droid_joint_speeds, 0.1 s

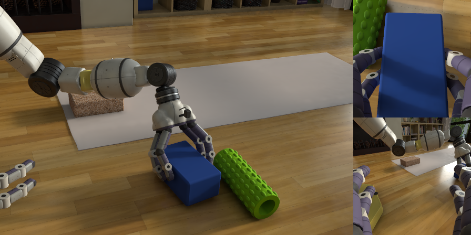R joints -3 34 -5 131 108 -57 12, 448 -119 254, 16 99 -7, 99 -16 -3, 202, tips 29 -117 235, 29 116 235, -29 116 235, -29 -116 235. L joints 57 14 -19 78 45 -78 51, 977 191 72, 32 -48 -82, -83 -56 0, 131, tips 29 81 235, 29 -75 235, -29 -76 235, -29 80 235. Torso joints 43. Camera 955 -978 924, -2 87 -49, 100 5 5

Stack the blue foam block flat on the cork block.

[0.00, 0.00, 0.00, 0.00, 0.00, 0.00, 0.00, 0.00, 0.000, 0.000, 0.000, 0.000, 0.000, 0.000, 0.000, 0.000, 0.000, 0.000, 0.000, 0.000, -0.11, 0.12, 0.15, 0.49, 0.00, -0.22, 0.34, 0.43, 0.000, 0.000, 0.000, 0.000, 0.000, 0.000, 0.000, 0.000, 0.000, 0.000, 0.000, 0.000, 0.000]
